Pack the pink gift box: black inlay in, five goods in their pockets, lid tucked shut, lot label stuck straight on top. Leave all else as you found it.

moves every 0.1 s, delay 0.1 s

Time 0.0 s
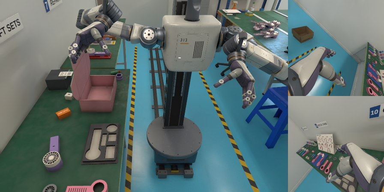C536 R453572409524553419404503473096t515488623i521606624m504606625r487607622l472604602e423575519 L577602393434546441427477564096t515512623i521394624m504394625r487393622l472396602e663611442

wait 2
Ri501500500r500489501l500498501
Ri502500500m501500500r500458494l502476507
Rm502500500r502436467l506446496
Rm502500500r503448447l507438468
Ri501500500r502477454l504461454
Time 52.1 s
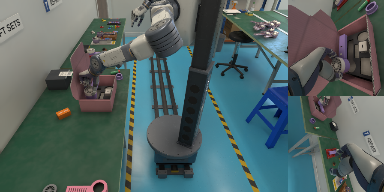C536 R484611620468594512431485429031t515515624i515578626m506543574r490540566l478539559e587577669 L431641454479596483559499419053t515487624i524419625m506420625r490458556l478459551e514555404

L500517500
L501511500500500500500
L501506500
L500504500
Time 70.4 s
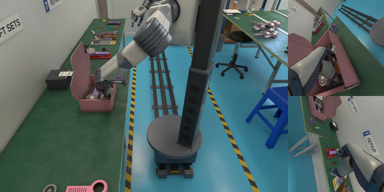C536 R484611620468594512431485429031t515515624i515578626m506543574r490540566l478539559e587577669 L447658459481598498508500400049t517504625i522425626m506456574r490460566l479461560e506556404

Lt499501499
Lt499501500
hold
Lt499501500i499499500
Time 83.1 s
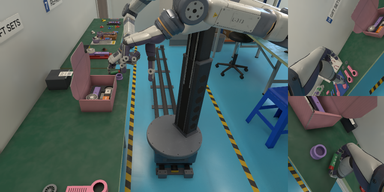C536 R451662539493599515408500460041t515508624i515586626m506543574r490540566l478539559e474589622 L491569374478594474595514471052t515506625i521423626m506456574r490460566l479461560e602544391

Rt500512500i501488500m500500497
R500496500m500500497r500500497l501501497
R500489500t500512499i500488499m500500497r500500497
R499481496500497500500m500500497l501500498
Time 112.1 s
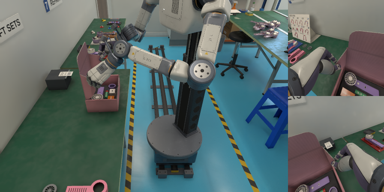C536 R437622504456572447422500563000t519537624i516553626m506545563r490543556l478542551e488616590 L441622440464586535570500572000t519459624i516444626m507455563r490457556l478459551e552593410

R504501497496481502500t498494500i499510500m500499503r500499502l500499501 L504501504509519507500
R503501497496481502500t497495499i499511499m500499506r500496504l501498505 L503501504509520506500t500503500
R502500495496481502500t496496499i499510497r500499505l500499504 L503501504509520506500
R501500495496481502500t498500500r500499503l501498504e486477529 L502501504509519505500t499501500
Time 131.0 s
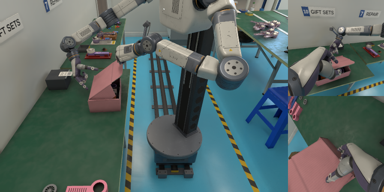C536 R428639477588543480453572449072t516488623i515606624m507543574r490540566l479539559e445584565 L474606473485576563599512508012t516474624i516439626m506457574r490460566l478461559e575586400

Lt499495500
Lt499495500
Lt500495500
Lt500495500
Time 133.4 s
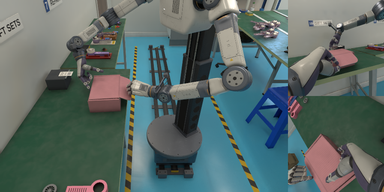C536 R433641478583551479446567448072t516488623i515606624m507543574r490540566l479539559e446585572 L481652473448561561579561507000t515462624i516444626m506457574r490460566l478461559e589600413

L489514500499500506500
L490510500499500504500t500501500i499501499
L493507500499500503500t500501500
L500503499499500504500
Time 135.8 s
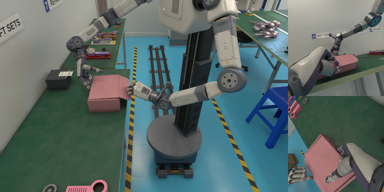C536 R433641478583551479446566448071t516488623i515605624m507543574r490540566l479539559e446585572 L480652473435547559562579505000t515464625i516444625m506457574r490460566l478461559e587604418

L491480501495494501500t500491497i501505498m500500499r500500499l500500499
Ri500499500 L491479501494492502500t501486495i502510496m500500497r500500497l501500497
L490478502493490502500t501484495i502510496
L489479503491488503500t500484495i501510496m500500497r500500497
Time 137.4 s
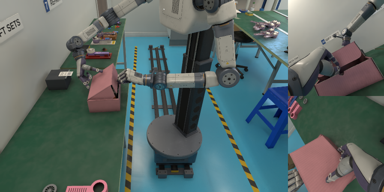C536 R432641478583552479446566448072t515488623i515606623m507543574r490540566l479539559e446585572 L466640473419556514557582505000t515463624i517449624m506457570r490459563l478460557e598619453

R503501500500499506500 L496505499500500498500i498492503m500500502r500500502
R503502500499499511500i500499500 L495507498501499496500m500500502r500500502l500500502
R504503500499499512500i500500499 L497506499501499493500i498493501m500500503
R505503500499499513500i500502499 L500505500501500492500i499495501r500501501
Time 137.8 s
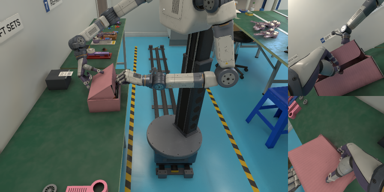C536 R433642478577560479439560448071t515488623i515604624m507543574r490540566l479539559e446585575 L464642472421559514561579506000t515462624i516444626m506457572r490459565l478460559e597620454

R506504501499499513500 L503503500500500492500i499495501l501501501
R507505501499500513500t499501500i500504498 L506501500500500494500
R507505501499500514500i500506497 L510498501500500496500
R507506501499500515500t498501500 L517497502501500497500
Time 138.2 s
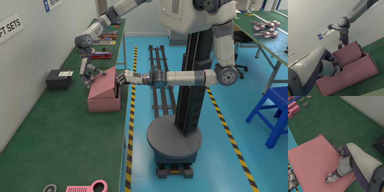C536 R434644478565573479430547447071t517487623i515603625m507543574r490540566l479539559e446584579 L467643473427567514568573506000t515462624i516444625m506457574r490460566l479461560e598620458

R507507501498500516500t498501500i500505498 L525494502501500498500
R505506500498500516500t498501500i500502499 L527494503500500498500i500501500
R505505500498500514500i500501500 L518496502i501504499
R504504500499500512500t498501500
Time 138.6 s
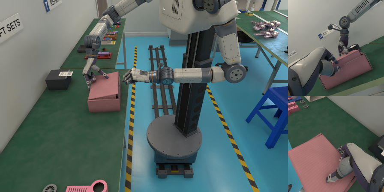C536 R435646478551583477422532446071t516488623i515604624m507543574r490540566l479539559e447585583 L475641473429569515570571506000t515462624i515440627m506457574r490460566l479461560e607617461

R503505501499500510500
R502505501499500508500
R502504501499500506500t499500500e502501503
R502502500499500504500
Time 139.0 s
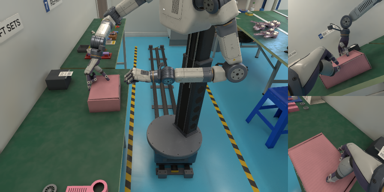C536 R436648478538589476419520445071t515489623i515606624m507543574r490540566l479539559e449586585 L476641473429569514570571506000t515462624i516443626m506457574r490460566l479461560e609617461

Rt499500499
hold
Rt500501500
Rt500504501
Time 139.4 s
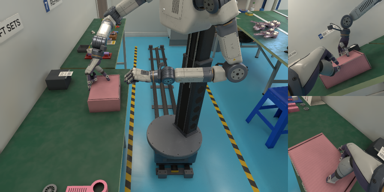C536 R437648478536590476418518445072t515488622i515606624m507543574r490540566l479539559e449586585 L476641474429569514570571506000t515462624i516443626m506457574r490460566l479461560e609617461

Rt500506502
hold
R499502500t501504501
hold
R499502500
R499501500500501501500
hold
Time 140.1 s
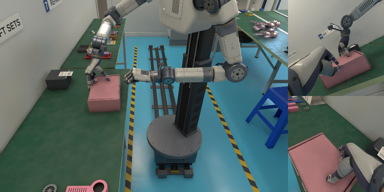C536 R437648478536590476418518445070t516490623i515606624m507543574r490540566l479539559e449586585 L477641474429569514570571506000t515462624i516443626m506457574r490460566l479461560e609617461

hold
hold
hold
hold
hold
hold
hold
Rt499502500
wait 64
Rt500502501
hold
hold
Rt500503501
Rt500503500
hold
hold
hold
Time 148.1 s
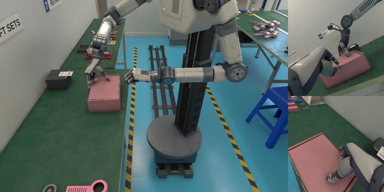C536 R437648478535590476418517445069t516490622i515606624m507543574r490540566l479539559e449586585 L477641474429569514570571506000t515462624i516443626m506457574r490460566l479461560e609617461

Rt499502501
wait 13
Rt498502500
hold
hold
R497492500t499508503i500496502 L492494493499503498500
R494482500500500501500t499518502i499489502 L483487485497507496500
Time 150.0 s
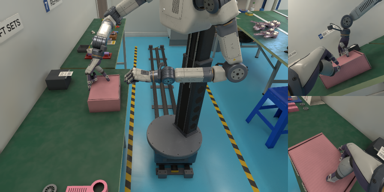C536 R437648478535590476418518446069t515491623i515606624m507543574r490540566l479539559e449586585 L476641474429569515571571506000t515462624i516444626m506457574r490460566l479461560e609617461

R487476503498502505500t500515501i499489501 L473478476494510493500
R482479507497505509500t501508499i500490500 L467474470493512490500
R479487512497508512500t500505499 L465470466491510487500
R478494515496509514500t500511499i500492499 L465470466490507485500
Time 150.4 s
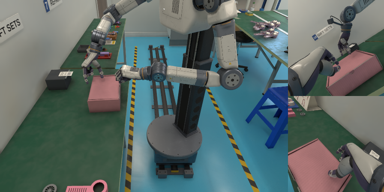C536 R432640479528592473415511448046t515507625i515592626m507543574r490540566l479539559e448584588 L467633465438576518576564492000t515462624i516444626m506457574r490460566l479461560e596617444

R479498516496509516500t500512500i500489500 L465469467490502485500
R480499517496509516500t500511500i500488500 L466469468490497485500
R481501517497509516500t500509500i500488500e511508514 L468469473490492487500
R482503517497509517500t500508500i500488500e512509512 L471472480491488489500
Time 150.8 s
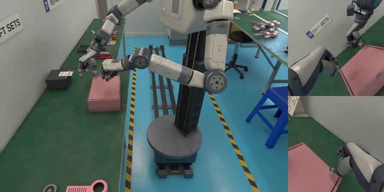C536 R421638486502594465409487461027t515519624i515579625m507543574r490540566l479539559e452586595 L452620449458591507589542481000t515462624i516444626m506457574r490460566l479461560e573613430

R484504517497509517500t500508500i500488500 L477477489494488493500
R485505517497509517500t501503499i501494499 L485484496496490497500
R485506517498509517500t501515496i502484496m500500498r500500498l500501498 L493492499498494499500
R486507517498509517500t500501499i500497499m499500500r499500500l501500500
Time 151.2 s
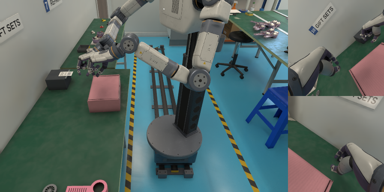C536 R413640493475589463411464473013t515527624i516567625m507543574r490540566l479539559e457591599 L444611445466594494594533492000t515462624i516444626m506457574r490460566l479461560e555612431

R487507516498509517500t501510498i501489498m500500499r500500498l500500499
R487508516499508517500t500496502i499504502m500500502r500500501l500500501
R487508516499508517500t500503500i500497500m500501500r501500500e512513497
R486508516499508518500t499494502i499505502m500500501r500500501e510512495
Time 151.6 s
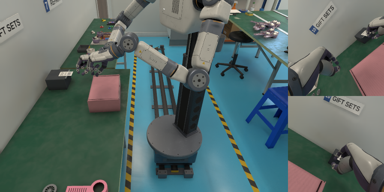C536 R406642500451580466419443485003t516533623i516560624m507543574r490540565l478539559e464597601 L444611445466594493594533493000t515462624i516444626m506457574r490460566l479461560e554612432

R487508514499508517500t499497501i499504501r500500501
R487508513500508516500i499504501
R489506510500506514500
R492504508500504510500
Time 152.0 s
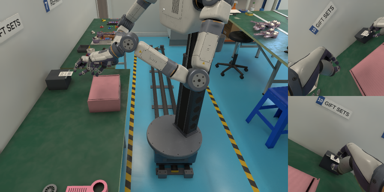C536 R400645506430565472433426493009t515530624i515564625m507543574r490540566l478539559e468602598 L444611445466594493594533493000t515462624i516444626m506457574r490460566l479461560e554612432

R496502504500502505500
R498500502500501502500
R500500500
hold
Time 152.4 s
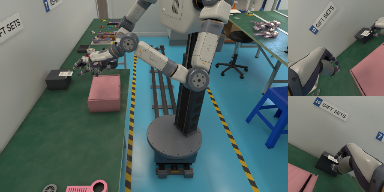C536 R399645508425560473439421495009t515529624i515564625m507543574r490540566l478539559e469604596 L444611445466594493594533493000t515462624i516444626m506457574r490460566l479461560e554612432

hold
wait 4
R492502500
R485504499
R482504499 L500501500
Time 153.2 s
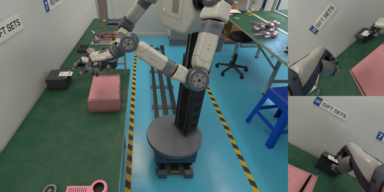C536 R397646508425560474439421495009t515529624i515564625m507543574r490540566l478539559e469604596 L444611445466594493594533493000t515462624i516444626m506457574r490460566l479461560e554612432

R483503499
R484501499
R487500499
R493500500
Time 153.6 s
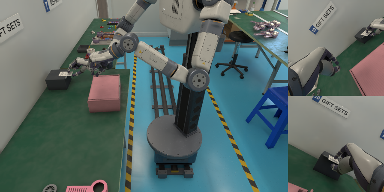C536 R390647507425560473439421495009t515529624i515564625m507543574r490540566l478539559e467603593 L444611445466594493594533493000t515462624i516444626m506457574r490460566l479461560e554612432

hold
hold
hold
Rt500505500i500495500
hold
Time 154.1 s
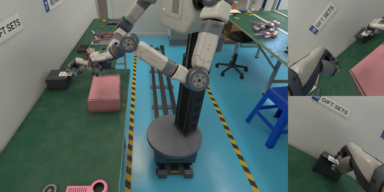C536 R389647508425560473439421495009t515530624i515564625m507543574r490540566l478539559e467603592 L444611445466594493594533493000t515462624i516444626m506457574r490460566l479461560e554612432

Rt501505500i501495500
Rt501505500i501495500
Rt500504500i501495500
Rt500504500i501495500
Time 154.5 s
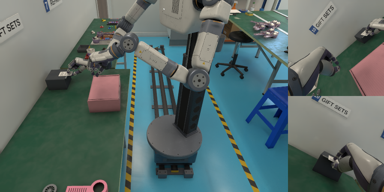C536 R389647508425560473439421495000t515536624i516557626m507543574r490540566l478539559e467603592 L444611445466594493594533493000t515462624i516444626m506457574r490460566l479461560e554612432

Rt499504500i500495500
Rt500505500i500499500
Rt500503500i500500499
Rt501503498i501493497m500500499r500500499l501500499 L500500500
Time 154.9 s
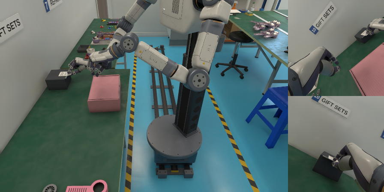C536 R389647508425560473439421495000t515540625i516555626m507543574r490540566l478539559e467603592 L444611445466594493594533493000t515462624i516444626m506457574r490460566l479461560e554612432

Rt501503498m500500497r500500497l501500498 L499501501501501499500
L497502503503503498500
R502499500t500505499i500496499m500500497r500500497l500500497 L494505505506506496500
R505495500m500500497r500500497 L492508507510509495500
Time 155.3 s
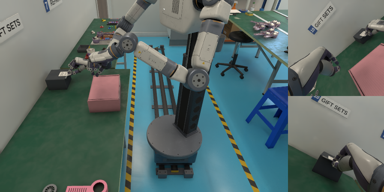C536 R389646508424560473439421495000t515539624i516552626m507543571r490540564l479539557e467603592 L443612446468595497594532491000t515462624i516444626m506457574r490460566l479461560e554611432

R510489500r500501498 L491510508512511494500
R515480501i501496498l500501499e499494512 L491511507513511495500
R517474500e498493513 L492512507513511495500
R521473496e500495511 L492515507513512494500
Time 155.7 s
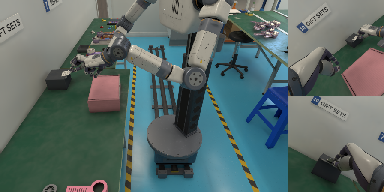C536 R393641508425560474439421495000t515540624i517552626m507543569r490541561l479540555e467602595 L440616449476596517595527482000t515462624i516444626m506457574r490460566l479461560e549609429

R528476488e503501504 L491517506512512494500
R537481479e506508494 L492518505512511494500
R543486472e509514486 L492518505512511494500
R545489470e511516480 L493519505512511494500
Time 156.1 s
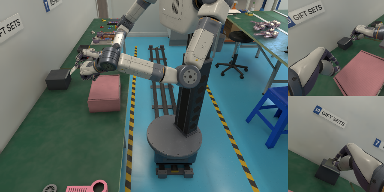C536 R406632502425560473438421495000t515541624i517553625m507543569r490541561l479540555e468602597 L437623453489592537593522470000t515462624i516444626m506457574r490460566l479461560e543606429

R545491469e513517477 L493520505513511494500
R546493469e515517475 L493521504512511494500
R546496470500499500500e516518473 L494518504510510495500
R546498470e518517472 L496514503508508496500
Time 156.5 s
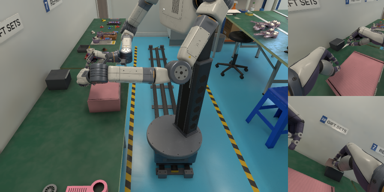C536 R425628489425560473439421495000t515541624i517553625m507543569r490541561l479540555e473609588 L434631455504585553589521459000t515462624i516444626m506457574r490460566l479461560e534602432

R545502470e520516470 L498509502505504498500
R545505469e522515468
R539507474e520513472
R530507480e516509479 L501500500500500500500
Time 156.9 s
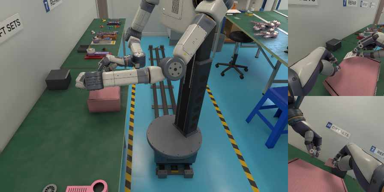C536 R443629477425560473439421495000t515541624i517553625m507543569r490541561l479540555e481616576 L434634456509581558587521456000t515462624i516444626m506457574r490460566l479461560e528599434

R519506488 L500500500
hold
R501501499
hold
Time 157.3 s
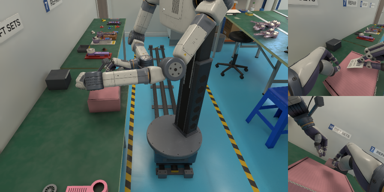C536 R450631473425560473439421495000t515541624i517553625m507543569r490541561l479540555e486618569 L434634456509581558587521456000t515462624i516444626m506457574r490460566l479461560e528599434

hold
R499503500497502500500
R498506500494505500500
R498509499493507499500
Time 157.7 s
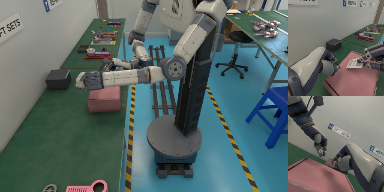C536 R449632473424560473439421498000t515541624i517553625m507543569r490541561l479540555e486618569 L434634456509581558587521456000t515462624i516444626m506457574r490460566l479461560e528599434

R498509499493506499500
R498508499496504500500
R499508500 L501501501
R501508500 L502504508
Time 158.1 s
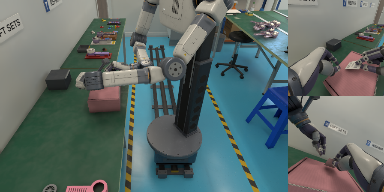C536 R449635472423558474438422508000t515541624i517553625m507543569r490541561l479540555e490620565 L434634456509581558587521456000t515462624i516444626m506457574r490460566l479461560e528599434

R503508500 L504507515
R505509501 L506509522
R507511501 L507510524
R507512501t501503498i500497499m500500499r500500499 L508511525
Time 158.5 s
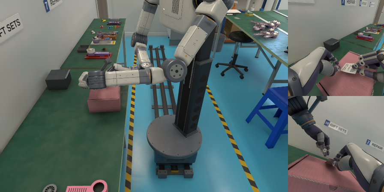C536 R450638472423558474439422508000t515541624i517553625m507543569r490541561l479540555e491620565 L435636462509581558587521456000t515462624i516444626m506457574r490460566l479461560e530602436

R505511500 L507511522
R503507500 L506512516
R501503500 L504513509
L503512504
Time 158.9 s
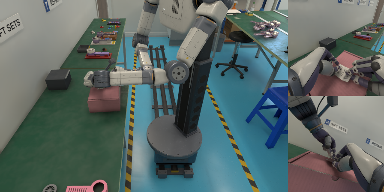C536 R452642473423558474439422508000t515540623i517552625m507543568r490541561l479540555e493621565 L438642471509581558587521456000t515462624i516444626m506457574r490460566l479461560e534607440

L502510501
L501507500t499501501
hold
Lt496504502
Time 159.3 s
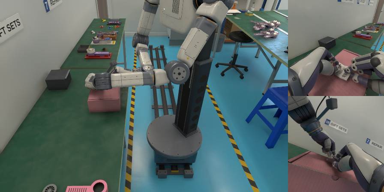C536 R452642473423558474439422508000t515540623i517552625m507543568r490541561l479540555e493621565 L439644471509581558587522456000t518459623i516444626m506457574r490460566l479461560e534608441

Lt495505502
Lt494506502
Lt494507501
Lt493507501
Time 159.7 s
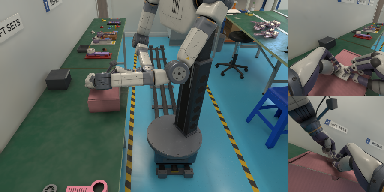C536 R452642473423558474439422508000t515540623i517552625m507543568r490541561l479540555e493621565 L439644471509581558587522456000t518459624i516444626m506457574r490460566l479461560e534608441

R498498500t501502500i500499500 Lt493508501
R496493501t499500500i500499500 Lt492508501
R494490502t500498500i500502500 Lt492509501
R493490501t500496500i500504500 Lt491509502
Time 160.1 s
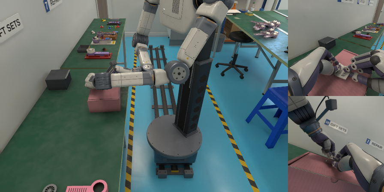C536 R451641473423558474438422508000t515539624i516553626m507543568r490541561l479540555e492621565 L439644472509581558587522456000t517460624i516444626m506457574r490460566l479461560e534608441

R493491500t500494500i499508500m500500502r500500501l500500501 Lt491509502
R494492499t500494500i499507500r500500502l500499502e493498500 Lt491509502
R496494499t500495500i499505500m500500502r500499504l500498503e494498500 Lt491510502
R498496499t500497499m500500502 Lt491510501
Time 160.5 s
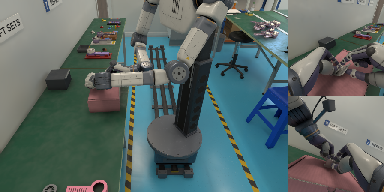C536 R448637473423558474439422508006t515530625i516559625m507543570r491541562l478540556e490620566 L439644472509581558587522456000t516460624i516444626m506457574r490460566l479461560e534608441

R500497500m500500502l500500502 Lt490510501
R500497500m500500502r500500502 Lt490510501
R500497499t501503499m500500502l501500501
R500497499t501505500m500500502 Lt490511502
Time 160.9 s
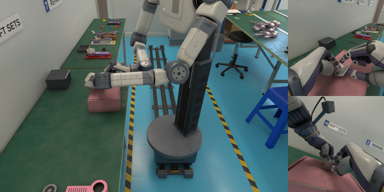C536 R448636473423558474438422508012t514525624i516561625m507543572r491540565l478539559e489620566 L439644472509581558587522456000t516461624i516444626m506457574r490460566l479461560e534608441

R501497499t501506500 Lt489511502
R501497500t502507499
R501497500t502508499 Lt489511501
R501496499
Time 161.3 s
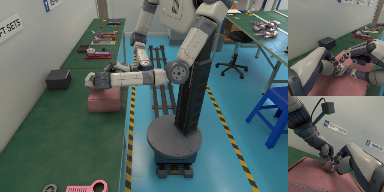C536 R448635473423558474439421508010t515527625i515561625m507543574r491540566l479539559e489620566 L439643472509581558587522456000t516461624i516444626m506457574r490460566l479461560e534608441

R500498500500500499500t500503500 Lt489512501
R499499500 Lt489512501
R500497500
R502492499 Lt489512501
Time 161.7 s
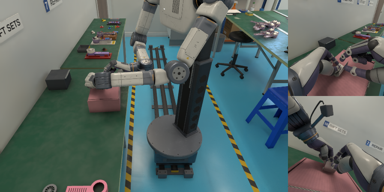C536 R449634473423558474438422508004t515533624i515561625m507543574r491540566l479539559e489620566 L439643472509581558587522456000t515461624i516444626m506457574r490460566l479461560e534608441

R510490500 Lt489512501
R522491501
R532493502
R537494502e515505498
